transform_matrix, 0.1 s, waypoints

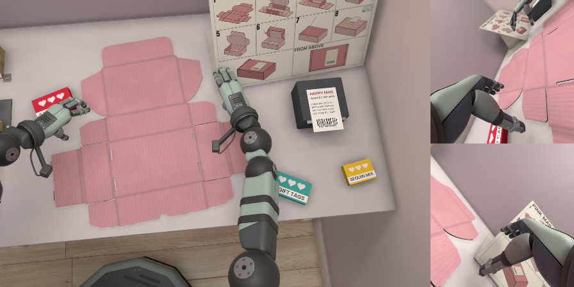R 761 -86 881, 44 35 -82, 65 51 57, 78, tips 13 -7 104, 18 82 106, 3 86 105, -11 86 102. L 562 236 871, 27 -8 -96, -91 30 -28, 78, tips 13 7 104, 18 -82 106, 3 -86 105, -10 -86 102. Base. Camera 387 -186 1785, 25 8 -97, 32 -95 1
right matrix: -0.619 0.649 0.442 0.761 0.786 0.508 0.353 -0.086 0.004 0.566 -0.825 0.881; gripper: 0.078; thumb: 0.013 -0.007 0.104; index: 0.018 0.082 0.106; middle: 0.003 0.086 0.105; ring: -0.011 0.086 0.102
left matrix: -0.314 -0.911 0.267 0.562 -0.949 0.303 -0.081 0.236 -0.007 -0.279 -0.960 0.871; gripper: 0.078; thumb: 0.013 0.007 0.104; index: 0.018 -0.082 0.106; middle: 0.003 -0.086 0.105; ring: -0.010 -0.086 0.102
base: 0.000 0.000 0.000

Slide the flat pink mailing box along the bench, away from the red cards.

right matrix: -0.613 0.656 0.441 0.761 0.790 0.503 0.349 -0.086 0.007 0.563 -0.826 0.882; gripper: 0.079; index: 0.018 0.086 0.105; middle: 0.003 0.085 0.106
left matrix: -0.313 -0.911 0.267 0.562 -0.950 0.303 -0.081 0.238 -0.007 -0.279 -0.960 0.871; index: 0.018 -0.086 0.105; middle: 0.003 -0.085 0.106; ring: -0.011 -0.086 0.102
base: 0.000 0.001 0.000
